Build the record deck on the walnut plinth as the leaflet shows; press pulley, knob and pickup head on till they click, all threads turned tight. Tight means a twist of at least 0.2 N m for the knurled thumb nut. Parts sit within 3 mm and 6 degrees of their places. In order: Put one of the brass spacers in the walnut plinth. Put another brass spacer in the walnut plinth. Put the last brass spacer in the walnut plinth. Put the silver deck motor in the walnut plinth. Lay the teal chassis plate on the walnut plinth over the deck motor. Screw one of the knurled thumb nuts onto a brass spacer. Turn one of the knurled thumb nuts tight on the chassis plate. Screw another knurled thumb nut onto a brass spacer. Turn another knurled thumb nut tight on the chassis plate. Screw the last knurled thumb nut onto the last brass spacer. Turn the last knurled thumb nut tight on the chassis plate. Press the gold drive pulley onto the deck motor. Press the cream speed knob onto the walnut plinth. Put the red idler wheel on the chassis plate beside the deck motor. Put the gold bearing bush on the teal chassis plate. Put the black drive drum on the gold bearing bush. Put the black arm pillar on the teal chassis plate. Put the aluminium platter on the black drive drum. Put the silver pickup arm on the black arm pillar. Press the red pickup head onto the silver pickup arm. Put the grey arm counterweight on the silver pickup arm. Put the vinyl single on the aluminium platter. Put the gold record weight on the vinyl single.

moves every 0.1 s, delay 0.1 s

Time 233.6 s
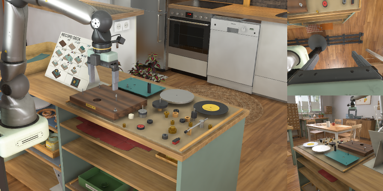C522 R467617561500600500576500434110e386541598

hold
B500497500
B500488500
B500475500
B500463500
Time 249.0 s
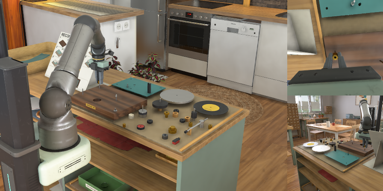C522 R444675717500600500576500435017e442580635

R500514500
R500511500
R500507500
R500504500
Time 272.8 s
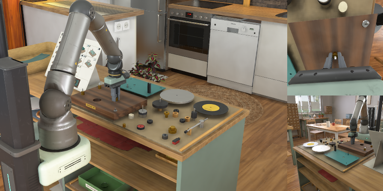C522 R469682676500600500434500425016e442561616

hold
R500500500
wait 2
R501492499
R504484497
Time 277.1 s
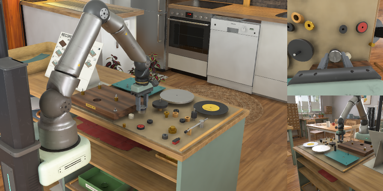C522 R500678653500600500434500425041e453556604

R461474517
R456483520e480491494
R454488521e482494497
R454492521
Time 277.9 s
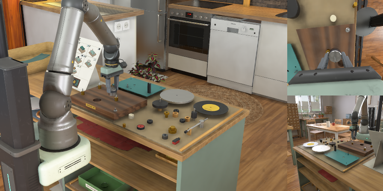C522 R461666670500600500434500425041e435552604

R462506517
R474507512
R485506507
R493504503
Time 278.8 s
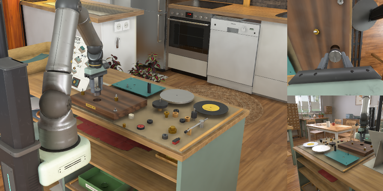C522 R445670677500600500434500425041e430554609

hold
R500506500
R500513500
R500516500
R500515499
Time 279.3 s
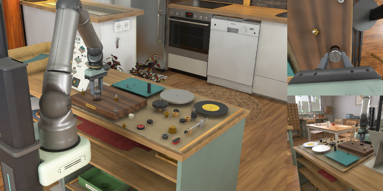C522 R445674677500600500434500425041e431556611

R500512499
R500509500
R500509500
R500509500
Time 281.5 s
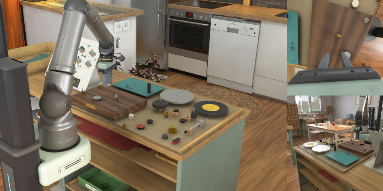C522 R461664686500600500469500405031e438557611

R546497526500465500500
R547500526500464500500
R546502525500465500500
R546505525500465500500
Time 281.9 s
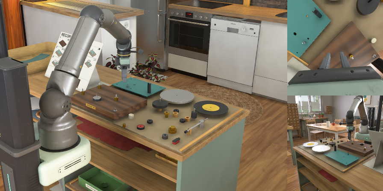C522 R484662699500600500529500404031e455570621

R545507526500467500500
R545509526501470500500
R541510523501475500500
R536511520501481499500
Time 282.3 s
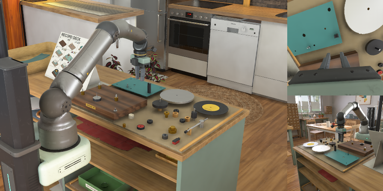C522 R504666710499600499568500427031e467589629

R525510515501489499500
R515508509500495499500
R508505505
R503503503
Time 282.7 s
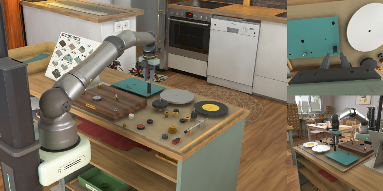C522 R512670714500600499576500435031e471601634

hold
hold
hold
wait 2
R500508500
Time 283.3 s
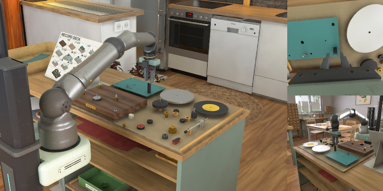C522 R512670715500600500576500435031e471603635

R500517500
R501526500
R501530500
R500527501
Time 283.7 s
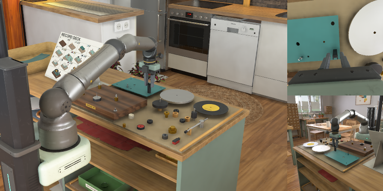C522 R512680715500600500576500435031e472606635

R500518501
R500510500
R500505500
hold
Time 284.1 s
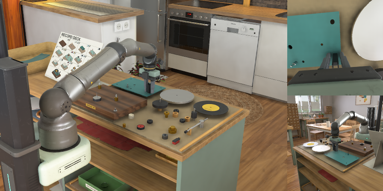C522 R512686715500600500576500435031e472608636

hold
R500500500500500500476
hold
hold
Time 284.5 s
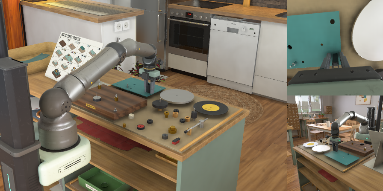C522 R512686715500600500576500435016e472608636

hold
R500500500500500500500
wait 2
R499491499
R497482496
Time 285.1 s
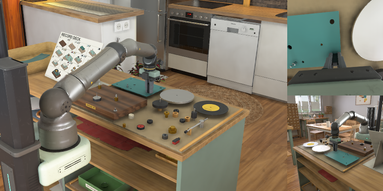C522 R512685714500600499576499435016e472608636

R489472488
R482466477e498443473
R475468467
R471477463502500502500
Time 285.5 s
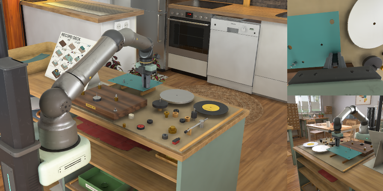C522 R505673705502600499576498435016e469586626

R468483461
R468486460
R468489459
R468492459
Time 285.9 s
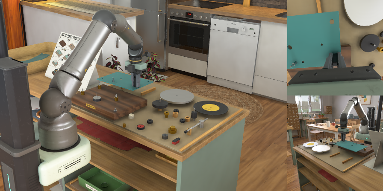C522 R492668689501600499576499435016e464570616

R468494459
R468495460
R470498463
R473500468
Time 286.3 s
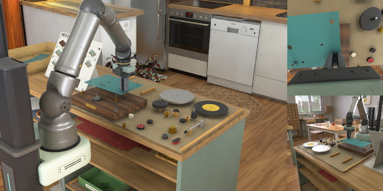C522 R477666668501600499576499435016e452554600

R481502477
R488503486
R494503494
R498501499
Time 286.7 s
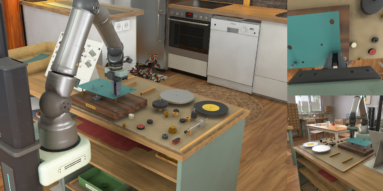C522 R471668661501600499576499435016e449551596

hold
R500499500502501501500
hold
R500498501503500502500
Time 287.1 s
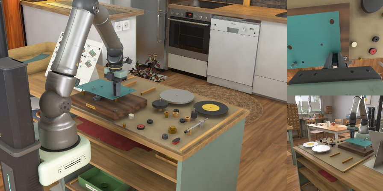C522 R471668661501600499575499434016e449551596

hold
hold
hold
R499502501
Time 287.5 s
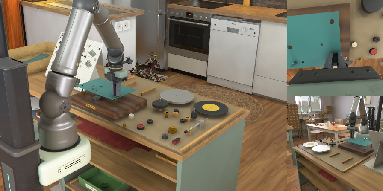C522 R471668661500600500575500434016e449551595

R499506501
R500507500
R500506500
R499505500
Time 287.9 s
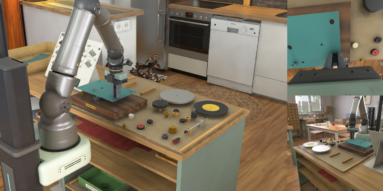C522 R471671661500600500575500434016e450552597

R499505501
R500506500
R500507500
R499505500
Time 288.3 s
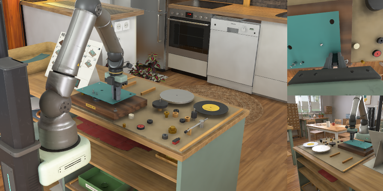C522 R471675661500600500576500434016e451553599

R499502501
hold
R500499500
hold
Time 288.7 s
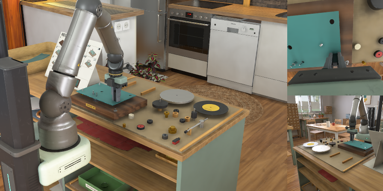C522 R471676661500600500576500434016e451553600

R500499500
R500500500500500500511
hold
hold
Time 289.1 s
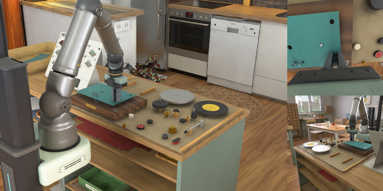C522 R471676661500600500576500434027e451553600

R500501500
hold
hold
hold
R500491500
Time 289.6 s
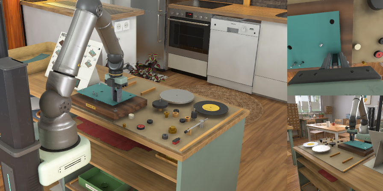C522 R471676661500600500576500434027e452554600

R500481500
R500467499500498500500
R503457498500494500500
R514458490500482500500
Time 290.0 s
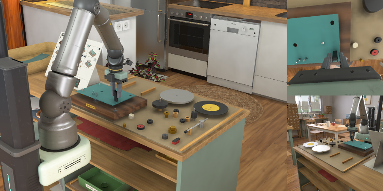C522 R471667661500600500576500435027e449551595

R525467482499469500516
R533484477500460500500
R536499475500457500500
R535510475499456500500
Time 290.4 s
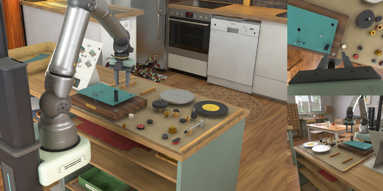C522 R483653653500600500598500481043e449547583

R533515477500456500500e523505490
R531519478500456500500
R530522478500456500500
R528526480500456499500
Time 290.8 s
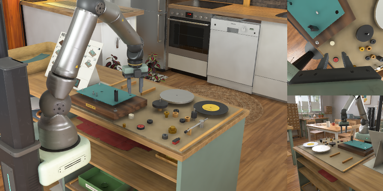C522 R497661642499600500588501547043e460550580

R528530480500456499500
R525534482500461500500
R520535486500468500500
R512528491500479500500
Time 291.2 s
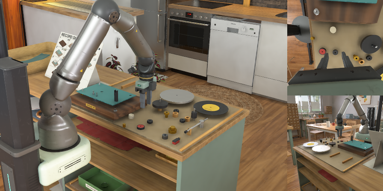C522 R508673635500600500549500587043e471555578

R506519496500490499500
R502511498500496499500
R500505500
R500502500
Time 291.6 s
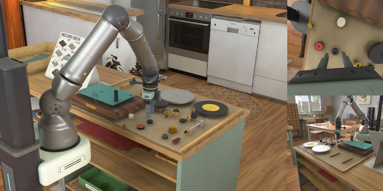C522 R511682632500600500529500596043e478560578

hold
R500500500
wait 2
R500508500
R500516500
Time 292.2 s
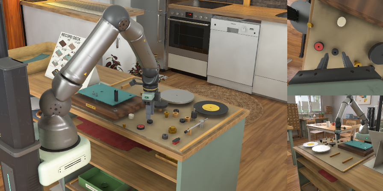C522 R512683632500600500529500596043e479560579

R500518500
R500515499
R500510499
R500505500
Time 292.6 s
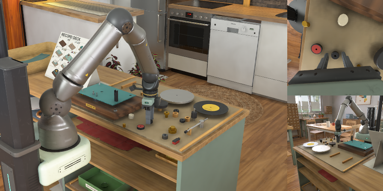C522 R511690632500600500529500596043e482563581

R500502500
hold
R500500500500500500474
hold
